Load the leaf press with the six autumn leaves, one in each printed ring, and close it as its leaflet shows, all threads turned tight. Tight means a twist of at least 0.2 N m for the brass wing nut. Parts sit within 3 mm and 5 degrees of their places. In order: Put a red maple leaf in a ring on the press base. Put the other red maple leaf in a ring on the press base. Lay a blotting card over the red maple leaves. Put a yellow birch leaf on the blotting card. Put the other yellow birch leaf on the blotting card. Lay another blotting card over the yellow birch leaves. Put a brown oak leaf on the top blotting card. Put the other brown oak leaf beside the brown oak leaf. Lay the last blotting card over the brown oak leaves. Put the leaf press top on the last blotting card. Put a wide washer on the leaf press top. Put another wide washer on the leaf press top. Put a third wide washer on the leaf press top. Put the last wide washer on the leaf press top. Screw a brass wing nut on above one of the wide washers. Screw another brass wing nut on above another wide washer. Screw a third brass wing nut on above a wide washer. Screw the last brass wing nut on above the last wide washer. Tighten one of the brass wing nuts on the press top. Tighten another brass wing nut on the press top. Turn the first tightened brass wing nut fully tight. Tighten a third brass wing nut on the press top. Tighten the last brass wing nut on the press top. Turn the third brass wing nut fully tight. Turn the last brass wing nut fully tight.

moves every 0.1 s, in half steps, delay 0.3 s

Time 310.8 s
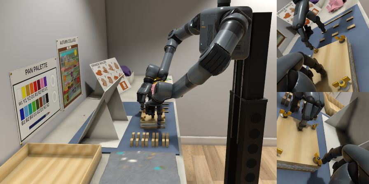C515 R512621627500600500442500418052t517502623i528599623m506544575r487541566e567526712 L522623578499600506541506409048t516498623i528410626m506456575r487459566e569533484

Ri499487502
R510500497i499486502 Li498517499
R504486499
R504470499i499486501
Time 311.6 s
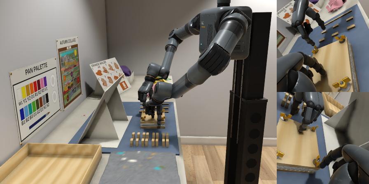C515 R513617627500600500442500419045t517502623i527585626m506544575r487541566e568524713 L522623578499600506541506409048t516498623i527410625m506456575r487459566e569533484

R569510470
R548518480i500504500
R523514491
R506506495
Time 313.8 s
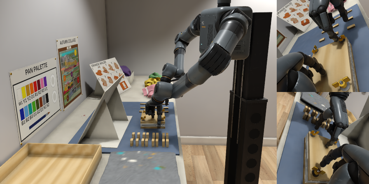C515 R536619619500600500443500418049t517502623i528591625m506544575r487541566e578531714 L522623578499600505541506409049t516498623i528410625m506456575r487459566e569534484

R500500524
R511502525i500498500 Li498517500
R518502518i500496500
R523502509
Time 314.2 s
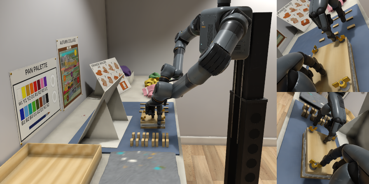C515 R534619623500600500443500418050t517502623i528593625m506544575r487541566e579528715 L522623578499600506541506409049t516498623i528409625m506456575r487459566e569534484

R526502499i499494501 Li498517501
R525502489
R522500479
R515500471i500497500
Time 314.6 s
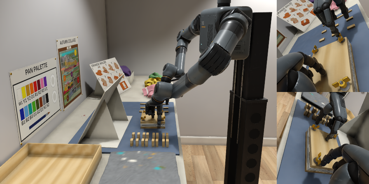C515 R538620626500600500443500418049t517502623i528593624m506544575r487541566e582527717 L522623578499600505541506409049t516498623i528410625m506456575r487459566e569534484

R504500468
R492502470i500502500
R481502474i500504500
R474500482i500506500
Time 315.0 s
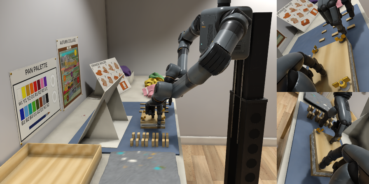C515 R542620622500600500443500418046t517502623i527586625m506544575r487541566e584529716 L522623578499600505541506409049t516498623i528410625m506456575r487459566e569533484

R468500490i501508499
R466500503i501510499
R468502514i501509499
R475502524i500506499
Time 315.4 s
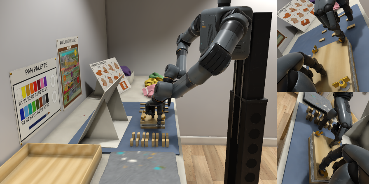C515 R539620618500600500444500417045t517502623i527584625m506544575r487541566e581533714 L522623578498600505541506409049t516498623i528409625m506456575r487459566e569534484

R486502527i500502500 Li498517499
R499502527i500499500
R511502525i499496501
R520500517i499493501
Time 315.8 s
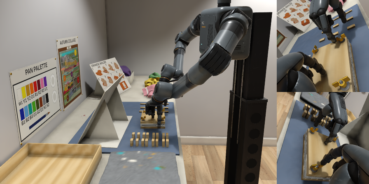C515 R534620622500600500444500417052t517502623i528597624m506544575r487541566e579530715 L522623578499600506541506409049t516498623i528409625m506456575r487459566e569534484

R525502508i499492502
R526502496i499491501
R524502488i499491501e506504500
R519500479i499493501
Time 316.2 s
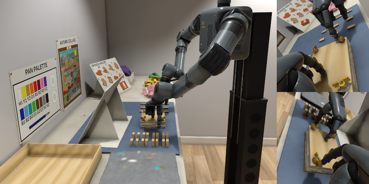C515 R538620626500600500443500418051t517502623i528596624m506544575r487541566e583527717 L522623578499600506541506409049t516498623i528410625m506456575r487459566e569534484

R511500472 Li498517501
R504500468
R491500468i500502500
R482500473i500505499
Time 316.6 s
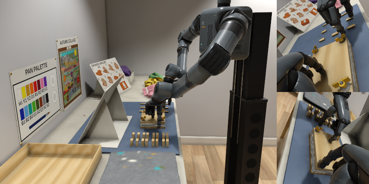C515 R542620623500600500443500418046t517502623i527585626m506544575r487541566e584529716 L522623578499600505541505409048t516498623i528410625m506456575r487459566e569534484

R473500484i501507499 Li498516500
R467500492i501509499
R466500503i501511499
R468502514i501510499
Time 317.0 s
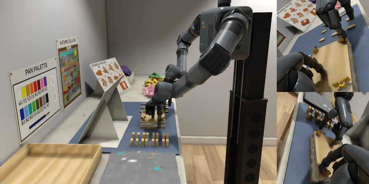C515 R540620619500600500443500418044t517502623i527582626m506544575r487541566e582532715 L522623578498600505541506409049t516498623i528410625m506456575r487459566e569534484

R474502522i501507499
R486502527
R498500528i500499500
R511502525i499496501
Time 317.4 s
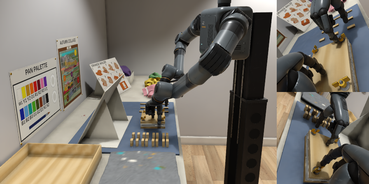C515 R535620620500600500444500417050t517502623i528594624m506544575r487541566e578531714 L523623578499600506541506409049t516498623i528409625m506456575r487459566e569534484

R520502517i499494501
R523502509i499492501
R524502498i499491501
R524502488i499490501
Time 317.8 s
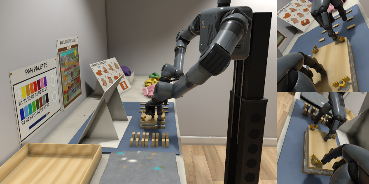C515 R536620625500600500444500417052t517502623i528598624m506544575r487541566e580528716 L522623578499600506541506409049t516498623i528409625m506456575r487459566e569534484

R520500477
R514500470i499496501
R502500469
R490500469i500502500
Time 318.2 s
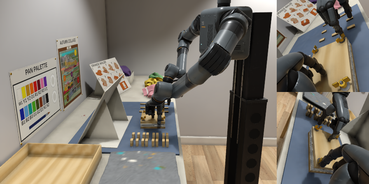C515 R541620624500600500443500418047t517502623i527587625m506544575r487541566e584529717 L522623578499600506541506409048t516498623i528410625m506456575r487459566e569533484

R481500474i500504500
R474500482i500506499
R468500493i501509499
R464500501i501511499
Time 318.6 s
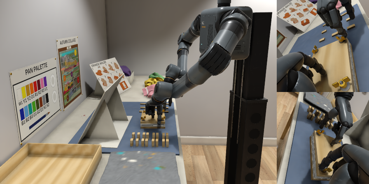C515 R541620620500600500443500418045t517502623i527583626m506544575r487541566e583532715 L522623578499600505541506409049t516498623i528410625m506456575r487459566e569534484

R466502513i501511499
R474502525i501508499
R488502529i500503500
R501502528i500499500
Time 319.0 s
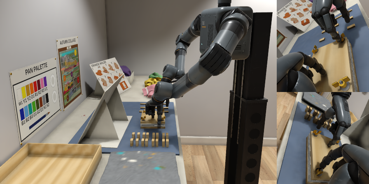C515 R536620619500600500444500417049t517502623i528591625m506544575r487541566e579533714 L523623578498600505541506409049t516498623i528409625m506456575r487459566e569534484

R511502525i499496501
R517502517i499493501
R522502507i499492501
R526502496i499491501
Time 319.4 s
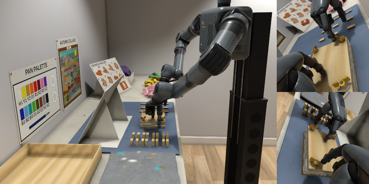C515 R536620625500600500444500417052t517502623i528598624m506544575r487541566e581528716 L523623578499600506541506409049t516498623i528409625m506456575r487459566e569534484

R524500488i499490501
R520500477i499492501
R512502471
R501502467e484518490
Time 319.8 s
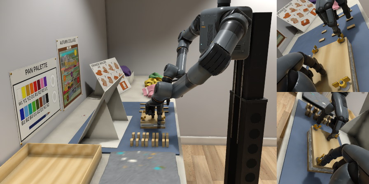C515 R540620625499600500443500418048t517502623i528590625m506544575r487541566e585528717 L522623578499600506541506409049t516498623i528410625m506456575r487459566e569533484

R490500469i500502500
R479500476i500505500
R473500484i501507500
R468500493i501509500
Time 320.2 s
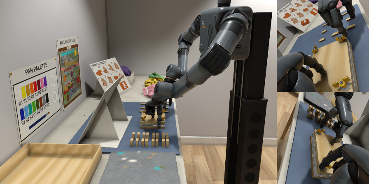C515 R541620620500600500443500418045t517502623i527583625m506544575r487541566e583532715 L522623578499600505541506409049t516498623i528410625m506456575r487459566e569534484

R467500504i501511499
R469502516i501510499 Li498516499
R475502524i500506499
R488502529
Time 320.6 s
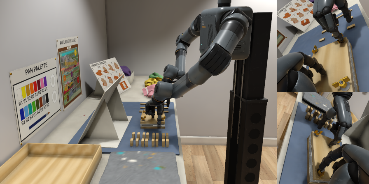C515 R537620618500600500444500417048t517502623i527589625m506544575r487541566e579533714 L523623578498600505541506409049t516498623i528409625m506456575r487459566e569534484

R501502528i500498500
R514502525i499495501
R521502516i499491501 Li498517501
R527502504i499490502
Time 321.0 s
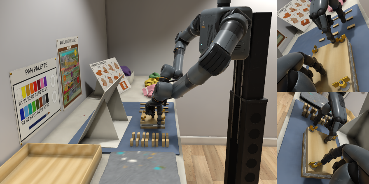C515 R534620624500600500444500417053t517502623i528600624m506544575r487541566e579529715 L522623578499600505541505409049t516498623i528409624m506456575r487459566e569534484

R523500496i499490501
R516500494i499490501
Ri499490501
R507502496i499490501
